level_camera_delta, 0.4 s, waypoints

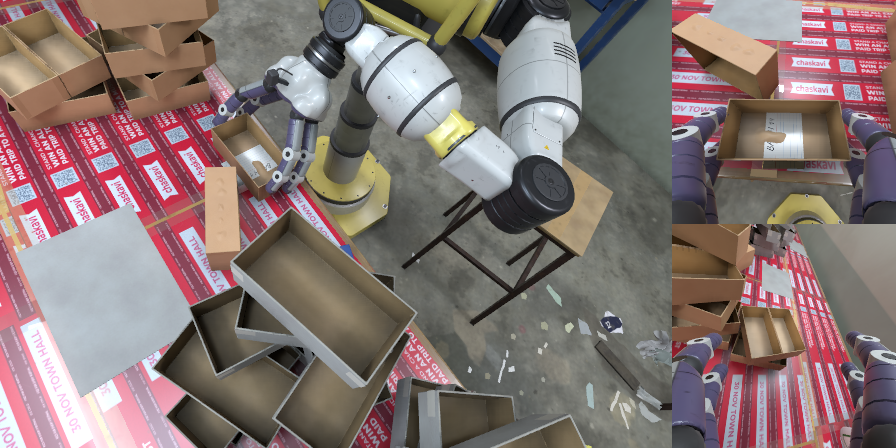R -597 504 835, 18 56 -81, -77 -43 -47, 202, tips 30 -117 235, 29 116 235, -29 116 235, -29 -116 235. L -59 717 543, -50 77 -40, -63 -1 77, 185, tips 29 106 237, 29 -105 237, -29 -106 236, -29 107 236. Camera 762, 16 88 45, 98 -18 0

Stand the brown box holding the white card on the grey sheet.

R500500500 L500445500500500500485t500494501i500514503m500515504r500484504
